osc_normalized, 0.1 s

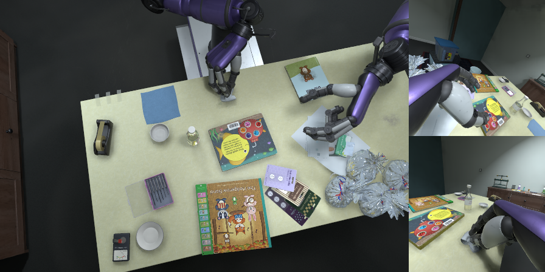R 524 -148 35, 57 -5 -82, 25 -94 24, 0, tips 27 70 218, 42 86 219, 11 91 221, -18 75 98, -39 73 89. L 758 94 223, -15 -83 -53, -98 17 0, 95, tips 27 -22 217, 41 -143 220, 11 -143 219, -17 -70 115, -37 -68 104. Camera 985 -352 1157, -24 6 -97, 22 98 0

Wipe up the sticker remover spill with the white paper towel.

[0.023, -0.041, -0.002, 0.000, 0.000, 0.000, 1.00, 0.000, 0.000, 0.000, 0.000, 0.000, 0.000, 0.000, 0.000, 0.000, 0.000, 0.000, 0.000, 0.000, 0.000, 0.000, 0.000, 0.000, 0.000, 0.000, 0.000, 0.000, -0.13, 0.000, 0.000, 0.000, 0.000, 0.000, 0.000, 0.000, 0.000, 0.000, 0.000, 0.000, 0.000, 0.000, 0.000, 0.000]
